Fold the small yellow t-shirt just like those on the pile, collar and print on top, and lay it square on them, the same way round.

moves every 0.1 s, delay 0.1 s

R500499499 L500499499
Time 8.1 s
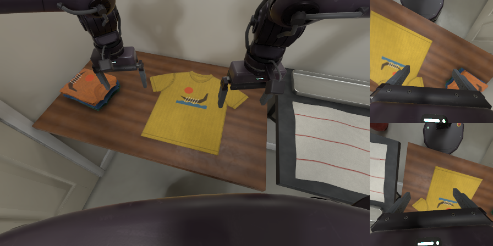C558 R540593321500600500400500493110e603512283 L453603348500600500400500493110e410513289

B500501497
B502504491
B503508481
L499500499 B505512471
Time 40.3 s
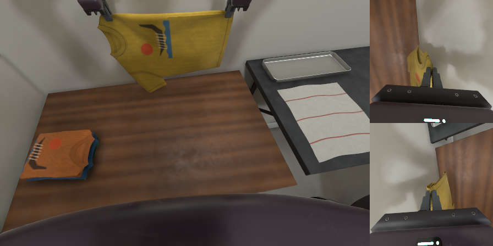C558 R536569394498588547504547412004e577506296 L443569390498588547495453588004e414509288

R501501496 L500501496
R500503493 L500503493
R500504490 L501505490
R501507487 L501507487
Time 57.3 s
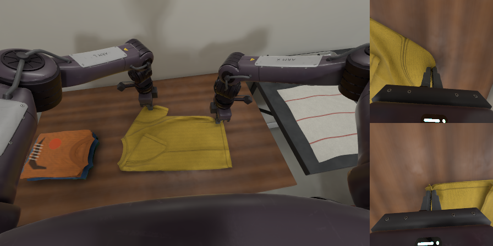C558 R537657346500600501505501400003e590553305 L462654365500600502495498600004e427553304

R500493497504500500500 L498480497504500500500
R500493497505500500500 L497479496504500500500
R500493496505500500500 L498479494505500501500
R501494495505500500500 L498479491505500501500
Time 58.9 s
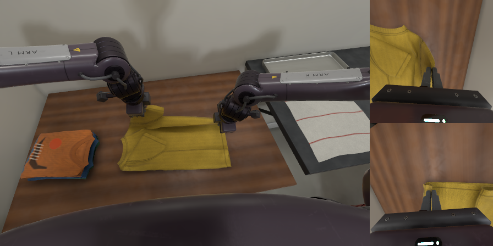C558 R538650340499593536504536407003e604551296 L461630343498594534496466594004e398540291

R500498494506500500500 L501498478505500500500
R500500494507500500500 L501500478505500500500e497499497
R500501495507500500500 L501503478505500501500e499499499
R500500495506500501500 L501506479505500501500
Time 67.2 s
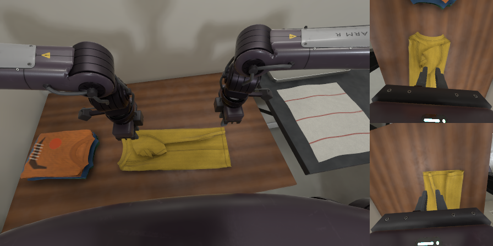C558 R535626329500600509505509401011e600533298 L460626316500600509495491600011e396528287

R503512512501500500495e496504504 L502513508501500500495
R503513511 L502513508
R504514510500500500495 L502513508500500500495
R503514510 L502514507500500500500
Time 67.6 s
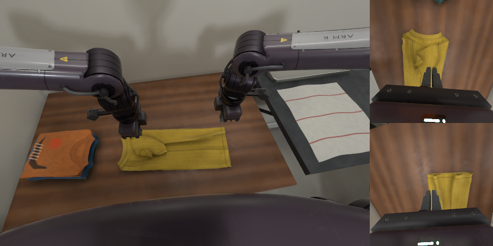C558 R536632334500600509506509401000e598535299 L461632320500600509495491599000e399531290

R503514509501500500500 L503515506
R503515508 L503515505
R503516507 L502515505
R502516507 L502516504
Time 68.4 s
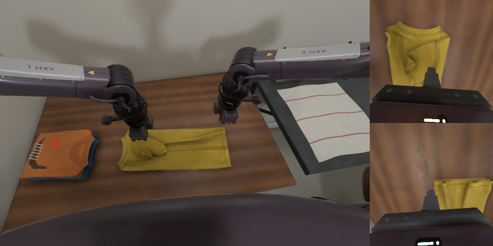C558 R538647340500600510506510401000e596543302 L463647324499600510495490599000e404539295

R501517497 L502516496502500500500
R501516495502500501500e499506501 L501515493503500500500
R501514492503500501500 L502513490503500500500
R501508489503500500500 L501508486502500500500
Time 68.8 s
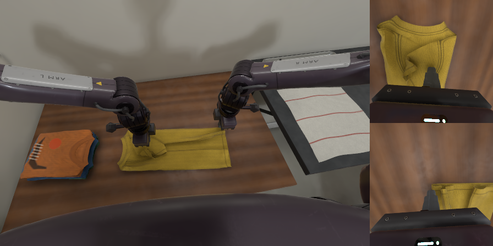C558 R539654338499599513506513401000e597546302 L464653322499599513495487599000e405543296

R501504486502500500500 L501502483502500500500
R501501486502500500500 L501500480502500500500
R501500486 L501500480
R501500486501500500500 L501500481501500500500e500500500
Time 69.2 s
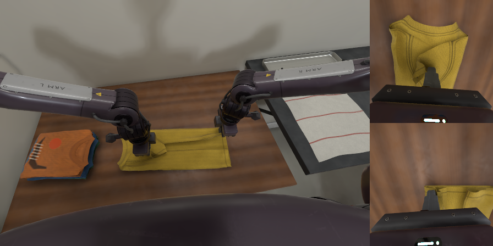C558 R539655333499599516506516401000e599547300 L464654314499599516495484599000e403544295

R500501486501500500500 L501500481502500500500e500499500
R500501486502500500500 L502500481
R501500486 L501501480501500500500
R501500486501500500500 L501501480501500500500
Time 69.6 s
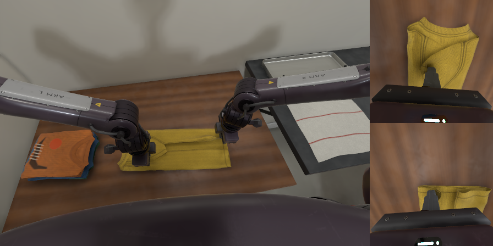C558 R540656327499598518506518402000e601548299 L465655306499598518495482598000e403545295

R501500487502500500500 L501500481502500500500
R500500486 L501500481
R500499486501500501500 L501499481501500500500
R501495487 L500496483
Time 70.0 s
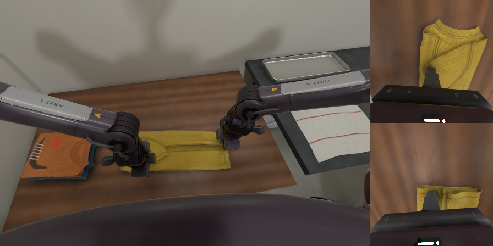C558 R540656322499598520505520402000e603548297 L465655298499598520495480598000e404547296

R500491488501500500500 L500492486e502496502
R499486491 L499487490e502490501
R499483494 L498484494
R498482496 L498483496
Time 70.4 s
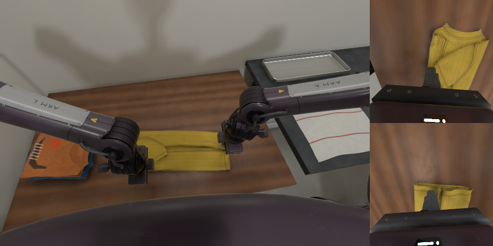C558 R540651318499598521505521402000e605546296 L465650294499598520495480598000e404543296

R498483497e498490501 L498485496
R498486497 L499488498
R498489498 L499490499
R499492499 L499493499
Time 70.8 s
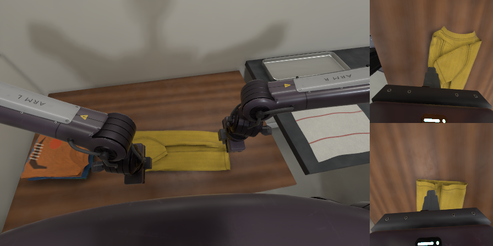C558 R539645317499598521505521402000e605543295 L464645293499598520495480598000e402540294

R500495499 L500496499
R500498499 L500498499
hold
hold
hold
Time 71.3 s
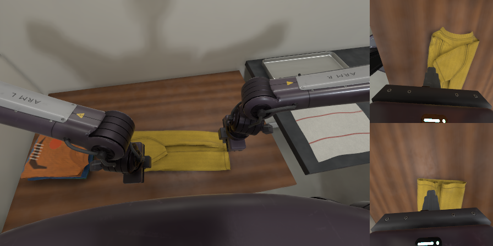C558 R539644317499598521505521402000e605542295 L464644293499598520495480598000e402539294

R500497499 L500497499
R500491499e498491502 L500491499e501492501
R499483499e498482502 L500483499e501483501
R499477499e498476502 L500477499e501477501
R500473499e499475500 L499474498e500475499
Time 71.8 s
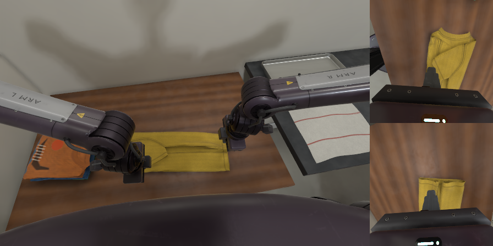C558 R539644317499598521505521402000e605541295 L464644293499598520495480598000e402538294

R500471499e500476499 L499472499e499475498
R500475499e500479500 L500475499e499478499
R500478499e499479501 L500477499e500479500
R500479499e498479502 L500479499e501480501
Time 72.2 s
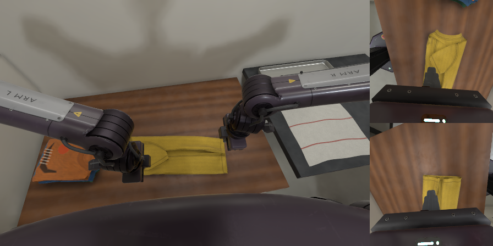C558 R539642317499598521505521402000e605540295 L464642293499598520495480598000e402537294

R500483499e498480502 L500483499e501482502
R500491499 L500491499
L500498499501500500500
R499499499
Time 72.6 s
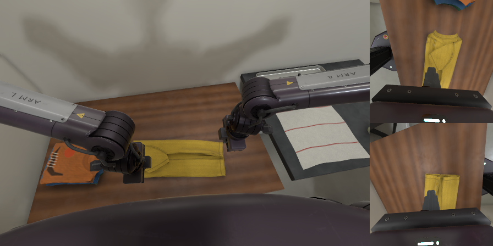C558 R539644317499598521505521402000e605542295 L464644293499598520495480598000e402539294

hold
hold
hold
B500499503
B500497510
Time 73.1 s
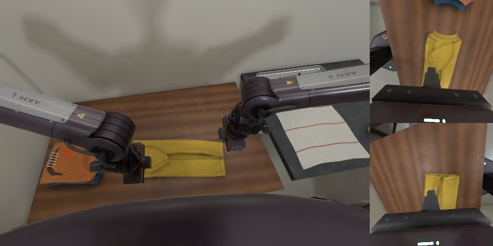C558 R539643317499598521505521402000e605542295 L464643293499598521495479598000e402539294

B500495520
B500492529
B499489539
L500499499 B499486547
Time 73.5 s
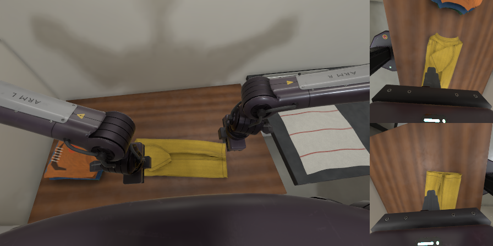C558 R539643317499598521505521402000e605542297 L464643293499598521495479598000e402539292

B500485555
B500483562
B500481568
B500480572
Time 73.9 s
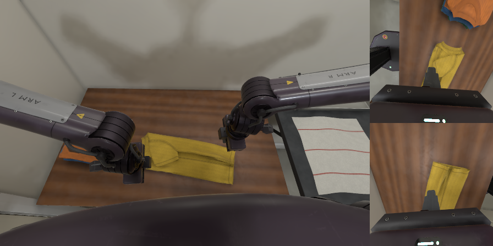C558 R539643317499598521505521402000e604542298 L464643293499598521495479598000e402539292

B500479575
B500478578
B501478580
B501478580
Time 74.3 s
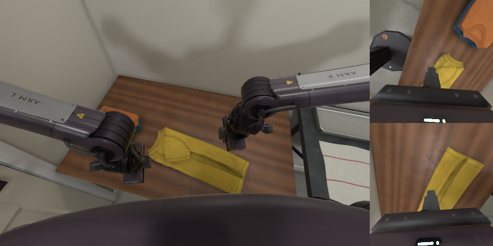C558 R539643317499598521505521402000e604542298 L464643293499598521495479598000e401539291

B500478578
B500479575
R500499498 B500481571
B500482566
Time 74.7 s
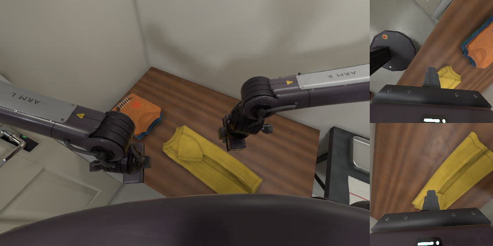C558 R539643317499598521505521402000e604542298 L464643293499598521495479598000e401539292

B500483560
B500485553
B500488545
B499490536
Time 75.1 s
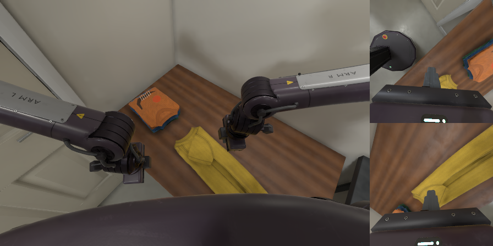C558 R539643317499598521505521402000e604542296 L464643293499598521495479598000e402539293

B499492527
B500495518
B500498508
hold
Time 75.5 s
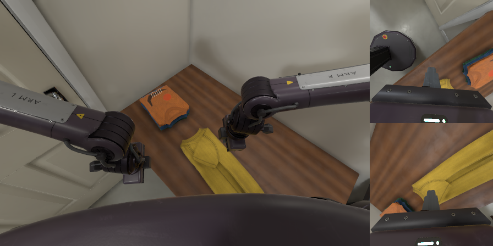C558 R539643317499598521505521402000e605542295 L464643293499598521495479598000e402539294

hold
hold
R499500500500499500510 L501500500500499500510
R499500501500499500512 L503500502500499500512
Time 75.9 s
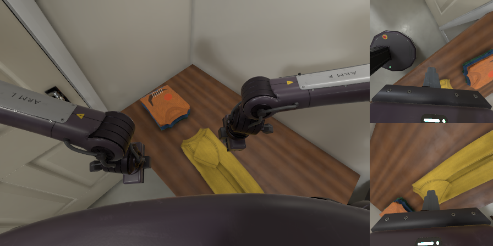C558 R539643317499598521506521402000e605542295 L464643293499598521495479598000e403539294

R498501503499498500500 L506501504499498499500
R497501505498496500517 L509502506499496498520
R496502508498494500500 L512503509499494498500
R495504510498493501510 L515504512498494498515
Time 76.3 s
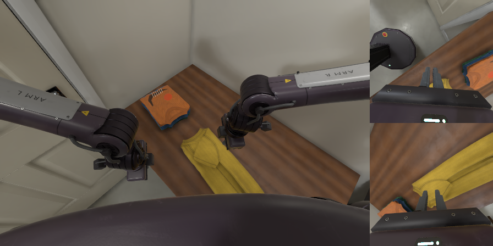C558 R538644319498598519510519402020e604542296 L467644296500598519490481598020e405540296

R495506511497492501500 L518505515498492498500
R494507513496491500510 L520506516498491498511
R493508514496491500500 L521508517498491497500
R493509515497490500500 L521509518498491497500
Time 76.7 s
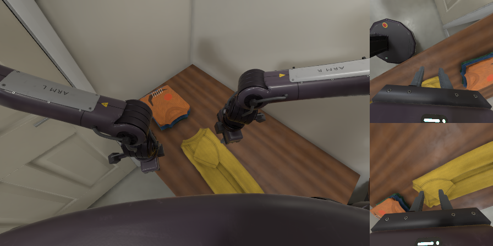C558 R535647325495599513523514404040e601543298 L476647303501599516478485596040e412544300

R493510514497490501500 L520511517498491497500e517508508
R493510514496491501500 L521511517498490497500
R494511514497491500500 L521512517497491497500
R494512513497491500503 L521512516498491497500
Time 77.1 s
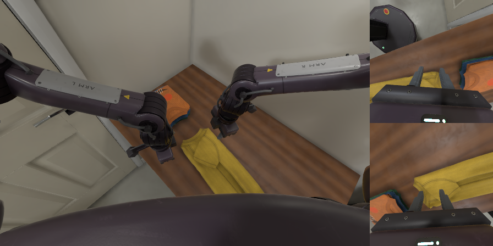C558 R533652332493600507536509407040e596545302 L485652311503599512463490592040e420548303

R494514513497491500500 L519513516498491497500
R493514513497491500500 L519514516498491497500
R493514512497491501500e479506510 L519514516498492497500
R494513512497492501500 L518514515498492497500e518514503
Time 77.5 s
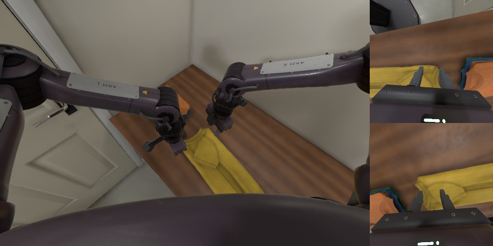C558 R530658338492600500549504413043e588548306 L494658318505599509451495587040e427555305

R496512511497493500500 L515513512499493498500e515510502
R496511508498494500500 L513511511499494498500e513510501
R496510505499495500500 L510510508499495498500e512509501
R497506505499496500500 L508507506500496499500e508507500
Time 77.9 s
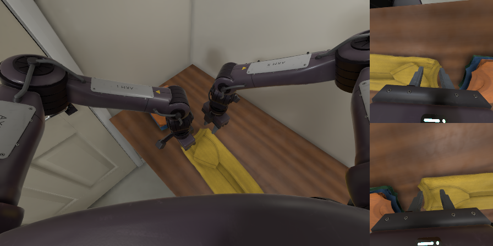C558 R529664343491600495558501418043e582550309 L501664324507600507442499581040e433559305

R498504503 L505504504500498499500e506506500
R499502501500499500500 L502502502
R499501500
hold
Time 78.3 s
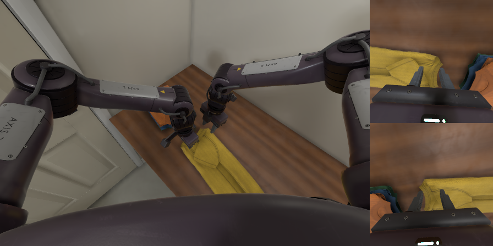C558 R528666344491599494560500420043e580551310 L503666325508599506440500580040e435561305

L500499499500499500500
hold
hold
hold
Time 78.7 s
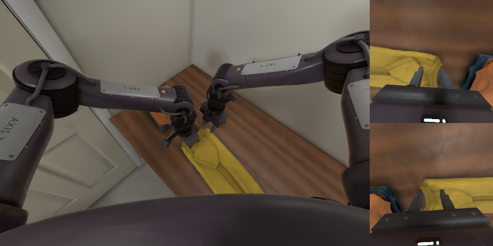C558 R528666344491599494560501420043e580551310 L503666326508599506439500579040e435561305

hold
hold
L498499498
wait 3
R500503499499500500500 L500504500
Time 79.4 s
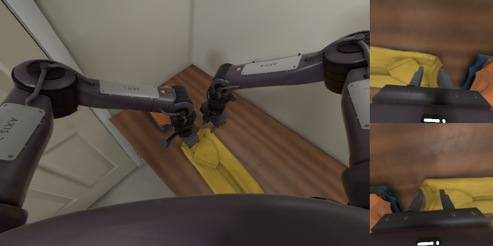C558 R528666344491599494560501420043e580551310 L503666325508599506439500579040e434561305

R499508499499500499500 L500509500499500499500
R498513498499500499500 L500513500
R498515499499500499500 L500515500499501499500
R499515499498500499500 L501516499499501499500
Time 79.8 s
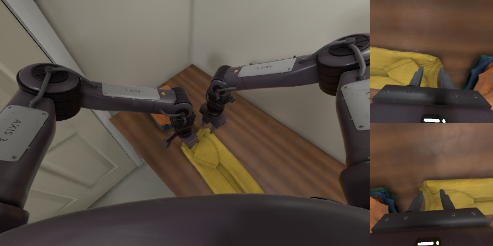C558 R528671344492599492560499420043e577555311 L503671326509599505439501579040e436564305

R498515499498500499500e489518501 L501515500499500499500
R498513499e491518501 L501513499499500499500
R500510498500500499500e494514500 L500510499499500499500
R499504499500500499500 L499506499
